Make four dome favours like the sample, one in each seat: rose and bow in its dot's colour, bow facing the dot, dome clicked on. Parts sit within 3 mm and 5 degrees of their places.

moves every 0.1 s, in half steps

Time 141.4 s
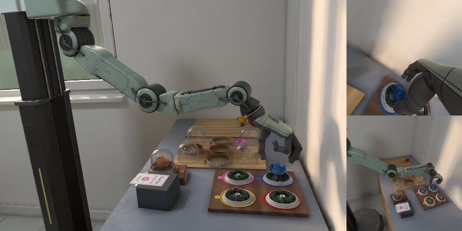C515 R582608495500600500595500469072t519510649i531601650m508601650r487548579e474560537

R484464564500494500500
R481482584500494502500
R479496598500492502500
R476502603502492500500
R476502605502492500500
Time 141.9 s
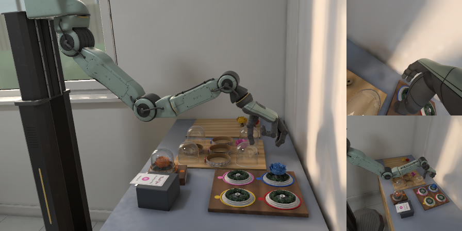C515 R576603518501600500597499475072t519510649i531601650m508601650r487548579e468572549

R476502603501492502500
R476504603501492502500
R476504603501492502500
R476502603500494502500
R477502601500492500500
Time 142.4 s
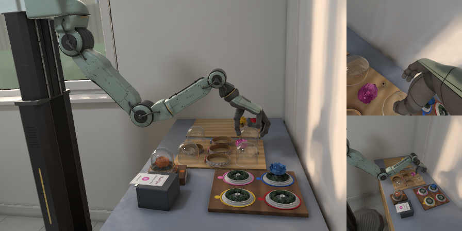C515 R570604544500600500598500481072t519510649i531601650m508601650r487548579e461581562

R477508597502492500500
R483524576501494502500
R489540553
R493544527
R498534508
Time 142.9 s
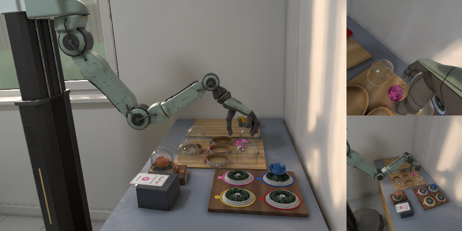C515 R566611565500600500599500486072t519510649i531601650m508601650r487548579e456586570

R498520501
hold
hold
hold
R504506499
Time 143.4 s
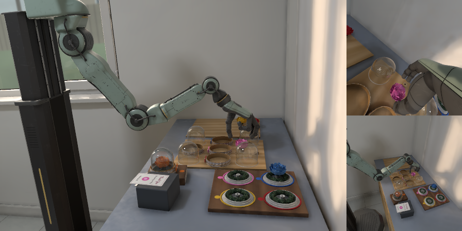C515 R565614565500600500599500486072t519510649i531601650m508601650r487548579e455587570

R504516499
R502524500
R502528500
R500524500
R500520500
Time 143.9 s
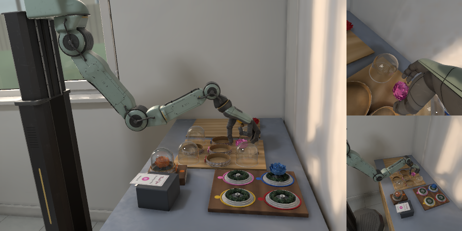C515 R566620565500600500599500486072t519510649i531601650m508601650r487548579e454587570

hold
R498504500
hold
R500500500
Rt500502500i500498500m500498500
Rt500505500i500495500m500495500
Rm500495500
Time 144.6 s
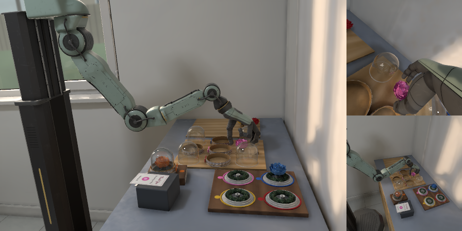C515 R566621565500600500599500486068t519512649i531599650m508599650r487548579e453588570

Rt500505500i500495500m500495500
Rt500504500i500495500m500495500
Rt500504500i500495500m500494500
Rt500504500i500495500m500494500
Rt500504500i500495500m500494500
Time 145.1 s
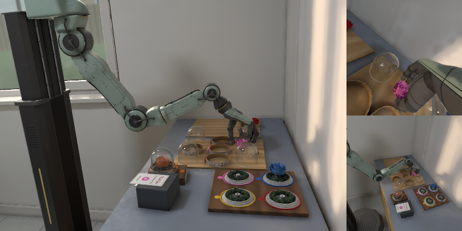C515 R566621565500600500599500486055t520518649i531592650m508591650r487548579e453588570

Rt500504500i500494500m500494500
Rt500499500i500494500m500499500
Rt500502499i500499499m500498499
Rt500507499i499499499m500497498r500500498
Rm500497499r500500496
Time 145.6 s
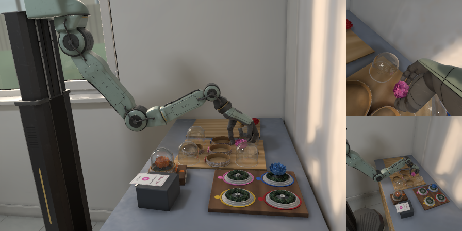C515 R566621565500600500599500486050t519519648i531588650m508588650r487548579e453588570

Ri500498500
R500498500r500500496
R500490500r500500497
R500476500r500501497
R500462500
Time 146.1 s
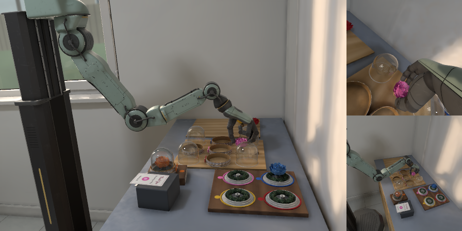C515 R566619565500600500599500486049t519520648i531588650m508588650r487549573e454587570

R500452500
R500454500
R500464500
R500482500
R500494500
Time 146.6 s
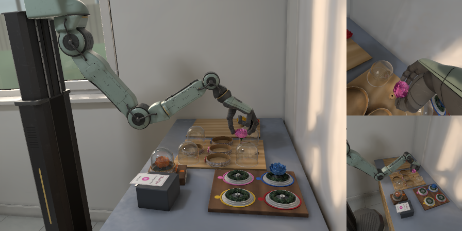C515 R566609565500600500599500486049t519520648i531588650m508588650r487549572e457585570

hold
hold
R500484498t501505500i499497500r500501499
R499466496
R496452484
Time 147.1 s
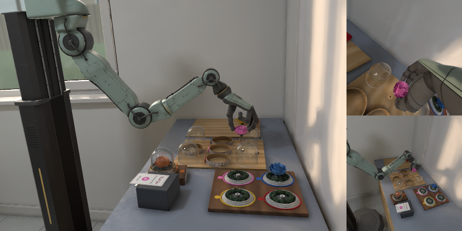C515 R566604564500600500599500486049t520519649i531588650m508588650r487550571e458584569

R491446469
R487458445500506500500
R482476425500510500500
R475490409500512500500
R474498401500512500500
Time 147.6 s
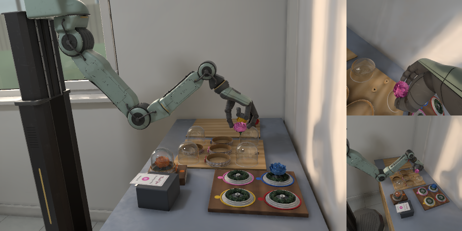C515 R561596545500600500598500478049t520519649i531588650m508588650r487550571e459583563

R473502396500512502500
R473502396500512502500
R474502399500512500500
R474504399500512500500
R474506401500514500500
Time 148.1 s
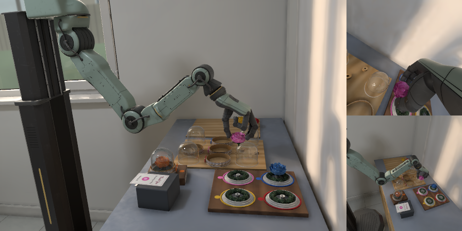C515 R554596519500600500595500469049t520519649i531588650m508588650r487550571e455583551

R475512409498516500500
R481524427498510500500
R487538447
R490550467498502500500
R495556480
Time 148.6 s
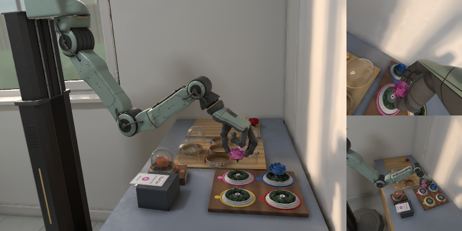C515 R549606501500600500592500461049t520519649i531588650m508588650r487550571e451584545

R498550491
R499538498500500500500
R498520501
R500506502
hold
R500500500
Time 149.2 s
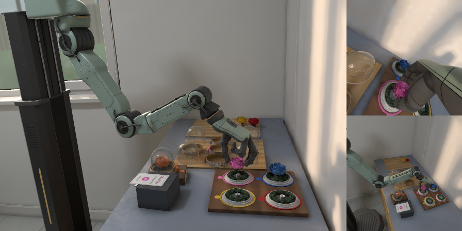C515 R549613500500600500592500461049t520519649i531588650m508588650r487550571e448586546

hold
R502506500
R502512500
R501516502
R500516500
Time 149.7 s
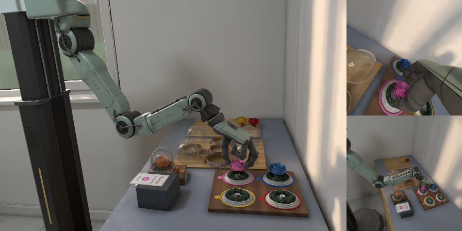C515 R549616500500600500592500461049t520519649i531588650m508588650r487550571e448587546

R500514500
R500512500
hold
R500502500
hold
Rt499506499
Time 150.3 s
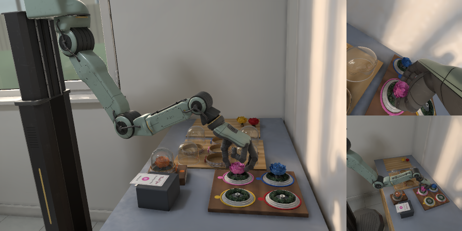C515 R549618500500600500592500461049t520519649i531588650m508588650r487550571e447587547

Rt500504500i500498500m500498500
Rt500501500i500499500m500499500
Rt501500500i500501500m500500499
Rt501499500m500501500
Rt500499500i500501500
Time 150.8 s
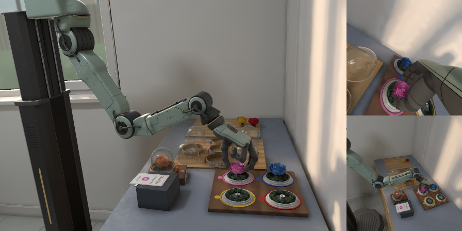C515 R549618500500600500592500461052t520518649i531589650m508589650r487550571e447587547

Rt500499500i500501500m500502500
Rt500497500i500503500m500503500
Rt500494500i500508500m500508500r500499502
Rt500492500i500511500m500511500r500498505
Ri500509500m500509500r500499506
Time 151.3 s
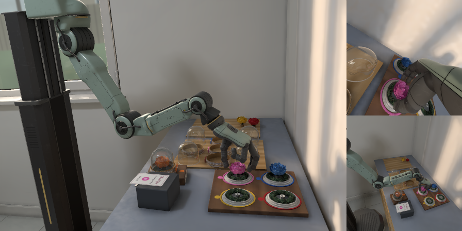C515 R549618500500600500592500461065t520512649i531597650m508597650r487549573e447587547

Rt500497500r500499505
Rt500501500r500500503
R500496500t500501500r500500502
R500484500
R501468502r500500501
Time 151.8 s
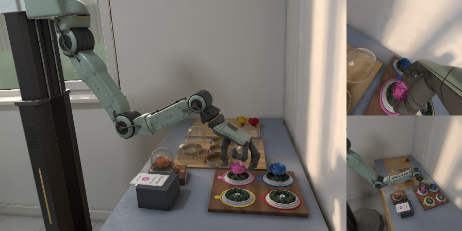C515 R549616500500600500592500461072t520510649i531601650m508601650r487549579e448587546

R503450513
R506442526
R508450541500496502500
R513466555500492502500
R520482577500486500500
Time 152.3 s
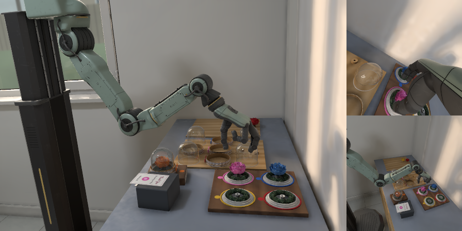C515 R552603511500600500594500465072t520510649i531601650m508601650r487549580e452585548

R522494594500480500500
R524498603500480500500
R523500605502482500500
R523502605502482500500
R523502605502482500500
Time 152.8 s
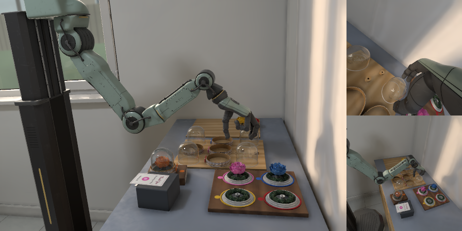C515 R558603540500600500599500483072t520510649i531601650m508601650r487549580e454586558

R525500605502482500500
R525500605500484500500
R523500605500484500500
R523500605502482499500
R526498603502482499500
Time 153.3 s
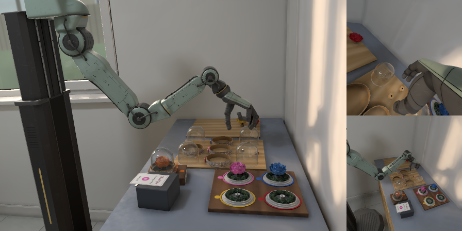C515 R565603569500600500600500499072t520510649i531601650m508601650r487549580e458585569

R526500603500482500500
R523500605500482500500
R523500605502484499500
R523500605502484499500
R525498605500482498500
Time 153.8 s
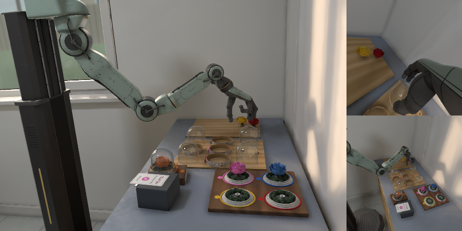C515 R572603598500600500599500516072t520510649i531601650m508601650r487549580e463580579

R526500603500482498500
R524500603502482500500
R523500605502484500500
R523498605500484498500
R524500603500482498500
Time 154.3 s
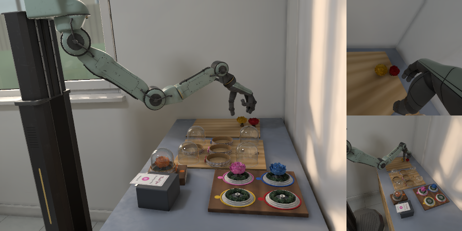C515 R579603628499600499595501532072t520510649i531601650m508601650r487549580e471571591

R524500601502482499500
R524500595502482499500
R520504583500480498500
R516522566
R513540549
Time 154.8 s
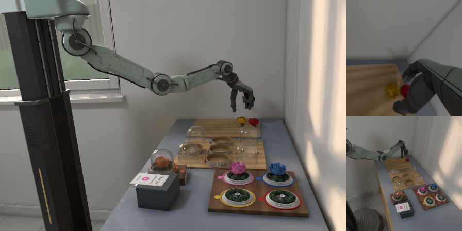C515 R584606649499600499589501545072t520510649i531601650m508602650r487549580e479557603

R506544524502500499500
R502538507
R502522499
hold
hold
hold
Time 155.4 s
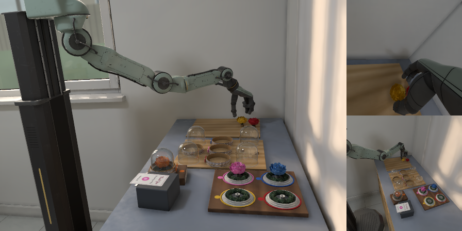C515 R585613653500600500589500545072t520510649i531601650m508602650r487549580e480555604

R500508498
R500518498
R500524498
R502526500
R500524500
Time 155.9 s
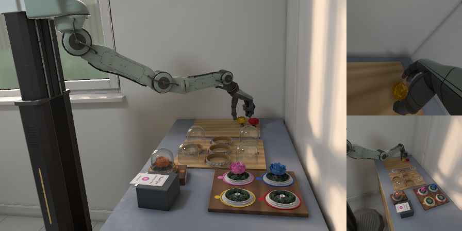C515 R585618653500600500589500545072t520510649i531601650m508602650r487549580e480555604

R500520500
hold
R500502500
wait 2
Rt500501500m500498500
Rt500505500i500496500m500495500
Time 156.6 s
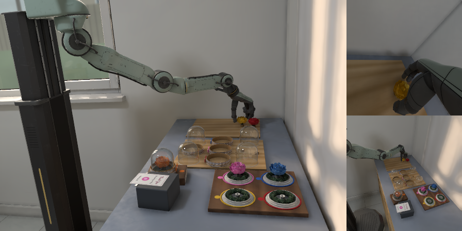C515 R585621653500600500589500545072t520510649i531601650m508601650r487549580e480554604

Rm500495500
Rt500504500m500495500
Rt500504500i500495500m500495500
Rt500504500m500495500
Rt500504500i500495500m500495500
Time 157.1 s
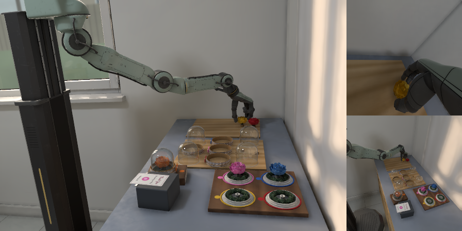C515 R585621653500600500589500545057t520517649i531594650m508593650r487549580e480554604

Rt500504500i500494500m500495500
Rt500504500i500494500m500495500
Rt500504500i500494500m500495500
Rt500501500i500498500m500499500
Rt500505499i500497499m500498499r500500499
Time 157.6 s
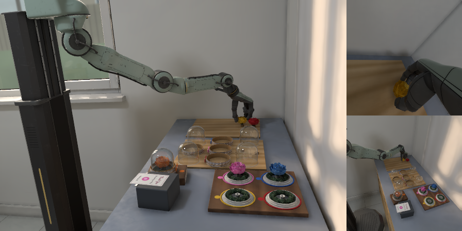C515 R585621653500600500589500545050t520519649i531588651m508588650r487549580e480554604

Rt500506499r500500496
Rt500507499i500496499m500496499
R500498500r500500496
R500490500r500500497
R500476500r500500497
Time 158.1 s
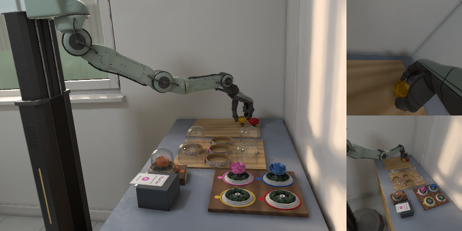C515 R585621653500600500589500545049t519520649i531588650m508588650r487549575e480554604

R498462500
R498452500r500501498
R500456500
R500466500
R500480500
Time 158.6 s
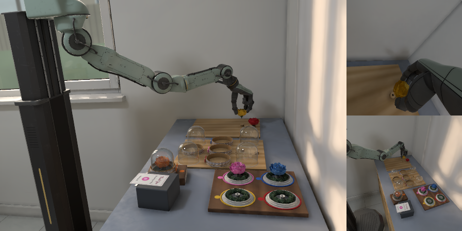C515 R585610653500600500589500545049t519520649i531588650m508587650r487550572e480555604

hold
hold
hold
R500484498
R499468496
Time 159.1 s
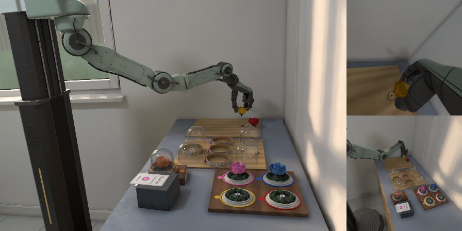C515 R585606653500600500589500545049t519520649i531588650m508587650r487550572e480555604

R496452483
R492448467t502506499
R490462450500506500500
R485480436500514502500
R482492417500518502500
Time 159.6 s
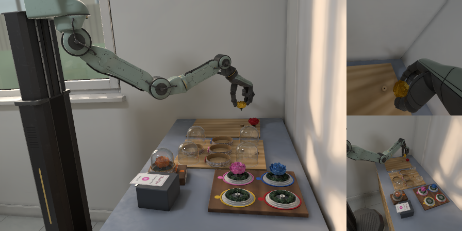C515 R582596640500600500592500539049t521520648i531588650m508587650r487550572e477561599

R477498403500516502500
R475502395500516502500
R475502395500518500500
R477502395498518501500
R477502395498516501500t499507500i499497500
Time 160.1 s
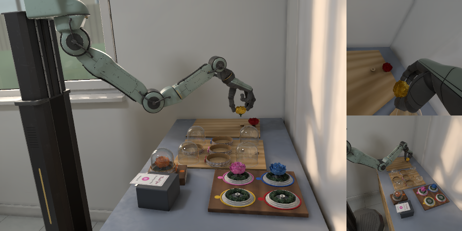C515 R575596612501600500597499524049t521520648i531588650m508587650r487550572e470573587

R477502395500516502500
R475502395500518502500
R475500395500518502500
R477500395500516502500
R477502395498516501500
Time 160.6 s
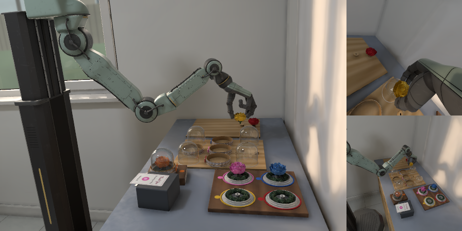C515 R568596583500600501600500508049t520520649i531588650m508587650r487550572e464580575

R476502397498516501500
R476500397500516500500
R476500397500518500500
R476502397500518502500
R476500397498516501500
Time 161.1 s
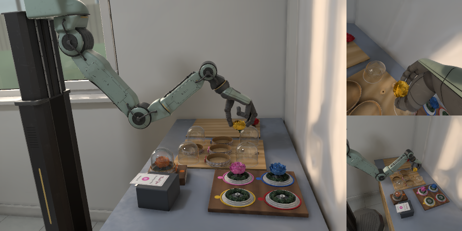C515 R562597554500600501600500492049t520520649i531588650m508587650r487550572e459583564

R476498397498516500500
R476500397500518500500
R476500397500518502500
R476500397498516501500
R476500397498516500500
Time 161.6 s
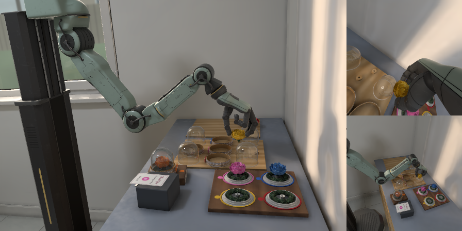C515 R556597528500600500597500477049t520520649i531588650m508587650r487550572e456584554

R476500397500516500500
R476500397500516500500
R476500397498518500500
R476498397498518501500
R476500399498516501500
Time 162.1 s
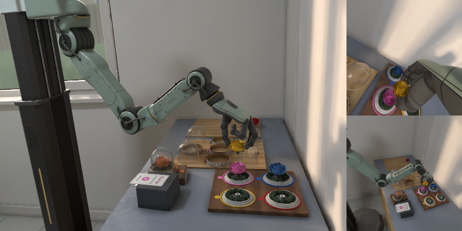C515 R548597496500600500592501460049t520520649i531588650m508587650r487550572e454581542

R476500399498516500500
R475500401500518500500
R480504415500518500500
R486512433498518500500
R488526448498512500500
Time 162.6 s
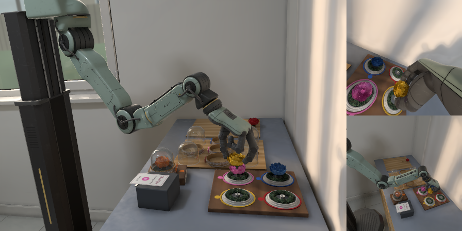C515 R543599473500600501584501446049t520520649i531588650m508587650r487550572e453578532

R488538456
R492550467
R495556480
R498550491
R500536500
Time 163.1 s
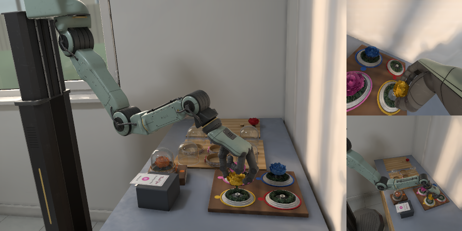C515 R541611466500600501584501446049t520520649i531588650m508587650r487550572e450579531

R500520502
hold
hold
hold
R504508501
R504518501
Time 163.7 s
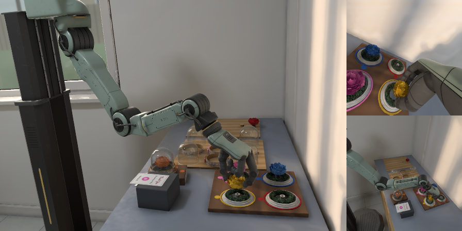C515 R541614466500600500584500446049t520520649i531588650m508587650r487550572e449580531

R502520500
R500518500
R500510500
R500504502
hold
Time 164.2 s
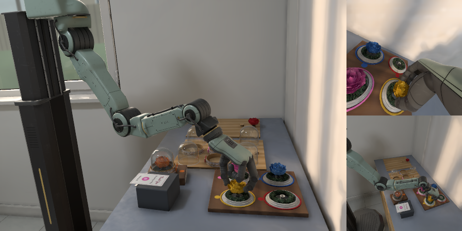C515 R542618467500600500584500446049t520520649i531588650m508587650r487550572e449580532

hold
Rt501505499m500498499
Rt500502500i500499500m500499500
Rt500499500i500501500m500501500
hold
Rt500499500i500501500m500501500
Rt500499500i500501500m500501500
Rt500497500i500503500m500503500
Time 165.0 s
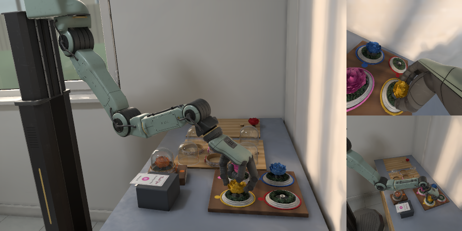C515 R542618467500600500584500446052t520518649i531589650m508589650r487550572e449580532

Rt500494500i500508500m500508500r500499502
Rt500492500i500510500m500511500r500499505
Rt500493500i500509500m500510500r500499506
Rt500497500r500500505
Rm500502500r500500503
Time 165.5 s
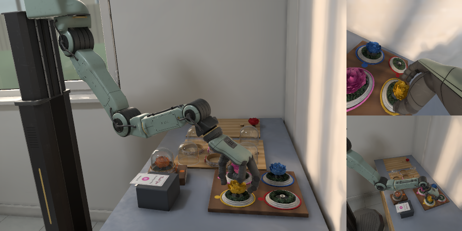C515 R542618467500600500584500446073t520510649i531601650m508601650r487548578e449580532

R500498500t500501500r500500502
R501484502
R502470507
R508466525500496500500
R514468549500494500500
